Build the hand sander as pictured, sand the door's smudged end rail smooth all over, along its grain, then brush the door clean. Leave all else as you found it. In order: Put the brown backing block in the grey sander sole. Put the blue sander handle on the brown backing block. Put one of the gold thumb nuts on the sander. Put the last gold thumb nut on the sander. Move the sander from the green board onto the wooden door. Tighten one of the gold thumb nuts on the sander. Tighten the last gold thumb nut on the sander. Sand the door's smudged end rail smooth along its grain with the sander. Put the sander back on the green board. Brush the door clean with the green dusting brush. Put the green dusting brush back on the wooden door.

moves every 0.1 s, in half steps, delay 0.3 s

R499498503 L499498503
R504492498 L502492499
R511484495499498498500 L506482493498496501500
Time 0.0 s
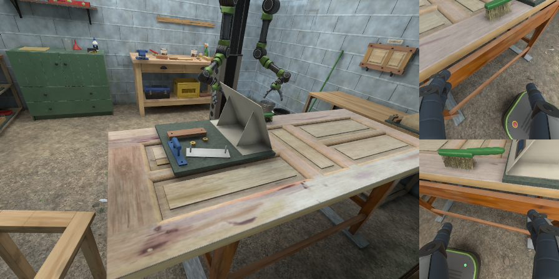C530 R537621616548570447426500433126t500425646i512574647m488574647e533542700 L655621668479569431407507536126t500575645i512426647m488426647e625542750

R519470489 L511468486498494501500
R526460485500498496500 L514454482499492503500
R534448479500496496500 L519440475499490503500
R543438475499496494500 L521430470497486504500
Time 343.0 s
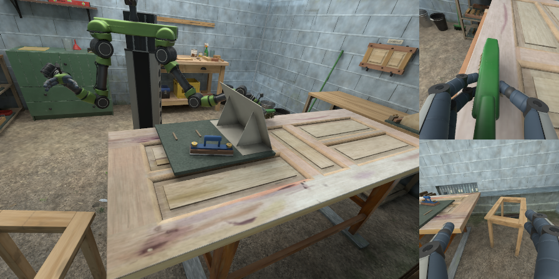C530 R302592519545517412411500455124t500429646i512570647m488570646e305641605 L609623575569564535547499412024t500522644i512476645m488484645e487620597

L492504497497502499500
L488508493495504498500
L484512490493506499500
L484516490493508499500
L485518492495508498500
L490516494495506498500
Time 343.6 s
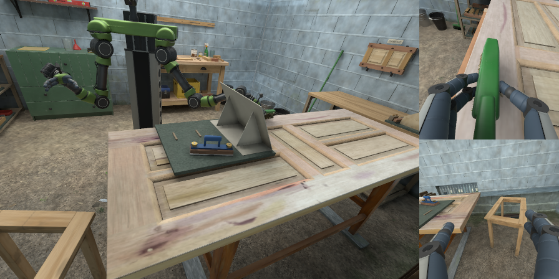C530 R302592519545517412411500455124t500429646i512570647m488570646e305641605 L608624574569564534546497411024t500522644i512476645m488484645e486621597

L492514497
L495512498
L496510500
L498506501
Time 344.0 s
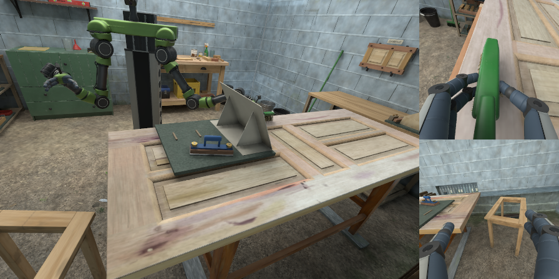C530 R302592519545517412411500455124t500429646i512570647m488570646e305641605 L606627572571564529542494409024t500522644i512476645m488484645e483623599

hold
hold
hold
L499502503t500488497i500514496m500504499
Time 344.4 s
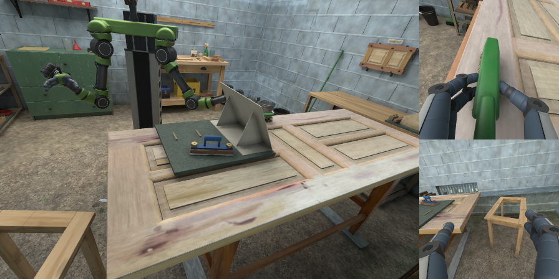C530 R302592519545517412411500455124t500429646i512570647m488570646e305641605 L605629572571564528542493409024t500522644i512476645m488484645e482624599

Lt500500501i500501500m500501500
Lt500502500i500499500m500498500
Lt500502499i500497500m500497500
L499502503t500503499i500496500m500496500
Lt500508500i500491501m500488501
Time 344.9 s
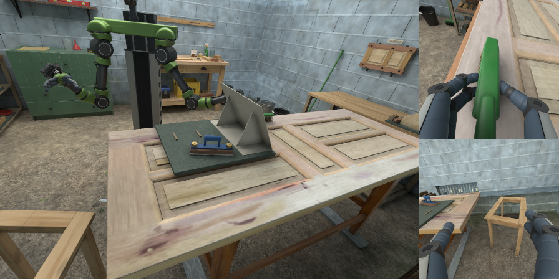C530 R301592519545517412411500455124t500429646i512570647m488570646e305641605 L605629572571564528541493409026t500523645i512475645m488484645e482624599

Lt500517501i500484501m500479502
Lt500515501i500487501m500480501
Li500493501
Li500498500m500493500
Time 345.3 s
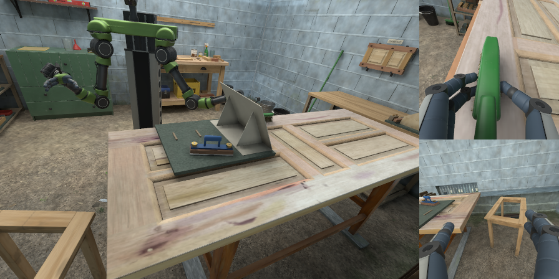C530 R302592519545517412411500455124t500429646i512570647m488570646e305642605 L606630572571565528542493409034t500527644i512471645m488480645e482624599

hold
hold
hold
hold
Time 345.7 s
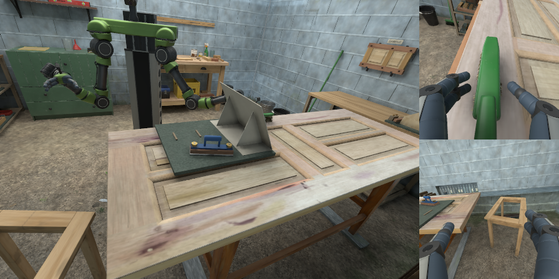C530 R302592519545517412411500455124t500429646i512570647m488570646e305641605 L605630572571565528542493409064t500541645i512459647m488461646e482624599

L498496501
hold
L499492503
L501486502
L502478504
L504470505
L505462506
L506454508
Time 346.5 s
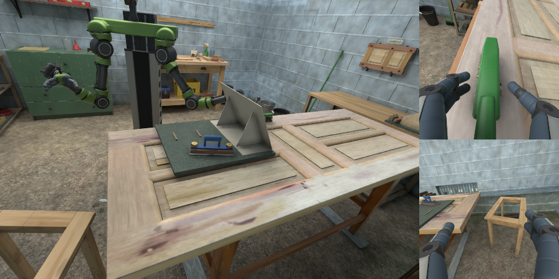C530 R302592519545517412411500455124t500429646i512570647m488570646e305641605 L606629572571565528542493409065t500542645i512459647m488459647e482624599

L502446510
L496438515
L485434520
L477432526
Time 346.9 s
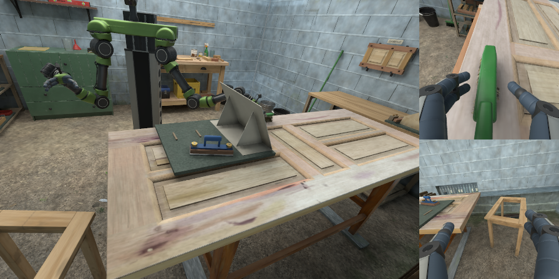C530 R302592519545517412411500455124t500429646i512570647m488570646e305641605 L607623573571565528542493409065t500542645i512459647m488459647e484622598

L473430531
L471432532
L472438529
L474446525
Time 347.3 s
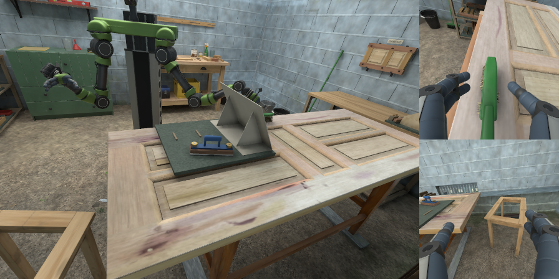C530 R302592519545517412411500455124t500429646i512570647m488570646e305641605 L605613575571565528541493409065t500542645i512459647m488459647e486621599

L479456521
L484464517
L488474512
hold
